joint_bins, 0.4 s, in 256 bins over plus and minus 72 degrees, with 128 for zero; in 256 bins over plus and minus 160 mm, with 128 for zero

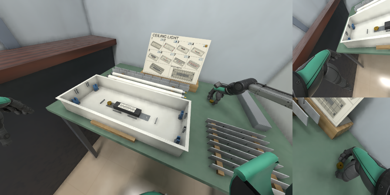R joints 127 97 -126 87 73 -45 23, 470 -625 17, -1 0 -100, 90 -43 -1, 38, tips 14 20 124, 24 73 126, 6 73 125, -10 40 66, -21 39 60. L joints 29 45 3 132 45 -104 27, 461 285 141, 0 0 -100, -100 0 0, 96, tips 15 12 123, 21 -106 124, 4 -106 125, -13 -107 122, -28 -104 102. Torso joints 199. Base. Head -19 31. Camera 164 -29 435, 70 -28 -65, -32 -95 6

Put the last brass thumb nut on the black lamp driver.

128 128 128 128 128 128 128 68 129 131 128 128 125 128 128 126 128 128 128 128 128 128 128 128 128 128 128 128 128 128 255 128 128 128 128 128 128 128 128 128 128 128 128 128 128 128 128 128 128 128 128 128
